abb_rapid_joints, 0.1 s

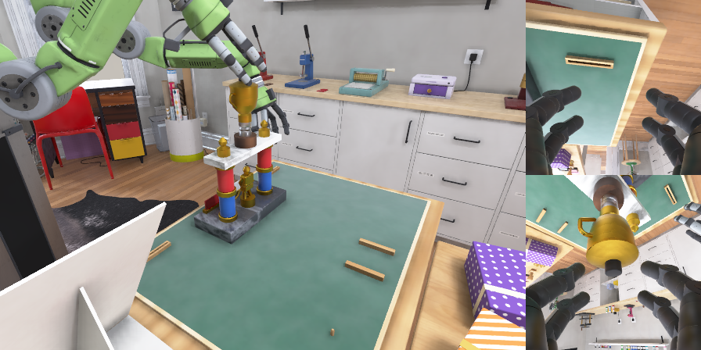R joints -7 0 47 94 51 -126 -48, 602 -108 344, 61 18 -77, -23 97 4, 58, tips 18 -37 147, 18 37 147, -18 35 147, -18 -36 147. L joints 1 6 61 21 35 -78 -100, 669 151 113, 38 -20 -90, 48 88 0, 68, tips 18 42 146, 18 -42 146, -18 -42 147, -18 42 146. Torso joints 834. Base. Camera 621 -734 424, 1 90 -45, 100 -2 -1
T_ROB_R: MoveAbsJ [-7.0,-0.1,46.8,93.8,50.6,-126.5,-47.7], vmax, fine, tool0;
T_ROB_R: g_MoveTo 57.8;
T_ROB_R: Set_thumb [18.2,-36.9,146.8];
T_ROB_R: Set_index [18.4,36.8,146.7];
T_ROB_R: Set_middle [-18.4,35.3,146.8];
T_ROB_R: Set_ring [-18.4,-35.5,146.7];
T_ROB_L: MoveAbsJ [0.6,6.0,61.2,21.5,35.3,-78.2,-99.9], vmax, fine, tool0;
T_ROB_L: g_MoveTo 67.8;
T_ROB_L: Set_thumb [18.0,41.8,146.3];
T_ROB_L: Set_index [18.4,-41.9,146.2];
T_ROB_L: Set_middle [-18.4,-41.9,146.6];
T_ROB_L: Set_ring [-18.4,41.7,146.5];
Set_torso [834.3];
Set_base [0.0,0.0,0.0];

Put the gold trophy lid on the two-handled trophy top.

T_ROB_R: g_MoveTo 60.0;
T_ROB_R: Set_thumb [18.2,-38.0,146.8];
T_ROB_R: Set_index [18.4,38.6,146.7];
T_ROB_R: Set_middle [-18.4,37.5,146.9];
T_ROB_R: Set_ring [-18.4,-37.7,146.8];
T_ROB_L: Set_thumb [18.0,42.0,146.3];
T_ROB_L: Set_index [18.4,-42.4,146.2];
T_ROB_L: Set_ring [-18.4,42.1,146.5];
